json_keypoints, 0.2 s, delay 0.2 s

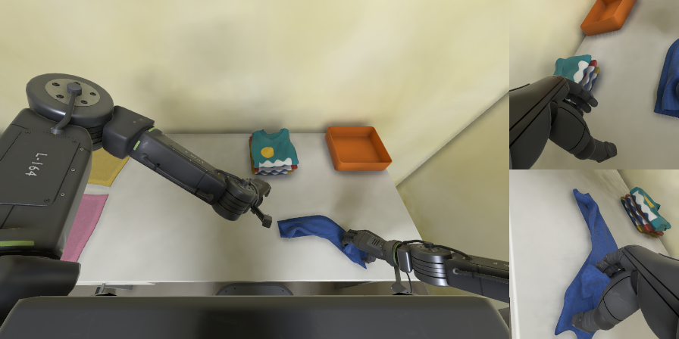R 262 -312 794, 1 0 -100, 73 68 1, 54, tips 12 6 104, 17 72 105, 3 72 105, -11 73 102, -23 75 92. L 377 -17 904, 0 0 -100, -87 50 0, 53, tips 13 -6 105, 18 -72 105, 3 -72 105, -11 -72 103, -23 -74 92. Base. Head 0 54. Camera 124 -1 1425, 58 0 -81, 0 -100 0
{"right": {"points": [260.6, -311.8, 913.8, 234.7, -336.7, 793.6, 288.7, -286.6, 794.1], "thumb": [12.3, 5.8, 104.2], "index": [17.3, 72.1, 105.1], "middle": [2.9, 72.0, 104.7], "ring": [-10.6, 73.2, 101.9], "little": [-23.3, 75.4, 91.6]}, "left": {"points": [378.0, -17.3, 1024.2, 345.6, 1.2, 904.3, 409.2, -35.5, 904.0], "thumb": [12.8, -6.3, 104.5], "index": [17.6, -72.3, 105.0], "middle": [3.4, -72.4, 105.5], "ring": [-10.9, -71.9, 102.6], "little": [-23.3, -73.9, 91.7]}, "base": [0.0, 0.0, 0.000], "head": [-0.002, 0.948]}

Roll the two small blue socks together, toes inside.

{"right": {"points": [262.6, -310.0, 911.1, 238.8, -332.9, 791.2, 286.4, -288.7, 790.9], "thumb": [12.3, 11.8, 104.2], "index": [17.4, 67.1, 105.1], "middle": [2.9, 67.0, 104.7], "ring": [-10.6, 68.2, 101.9], "little": [-23.4, 70.4, 91.6]}, "left": {"points": [378.8, -17.7, 1024.0, 346.4, 0.8, 904.2, 410.0, -35.9, 903.8], "thumb": [12.8, -6.4, 104.5], "index": [17.6, -72.4, 105.0], "middle": [3.6, -72.7, 105.3], "ring": [-10.2, -71.4, 102.3], "little": [-23.6, -73.6, 91.8]}, "base": [-0.1, 0.2, 0.000]}
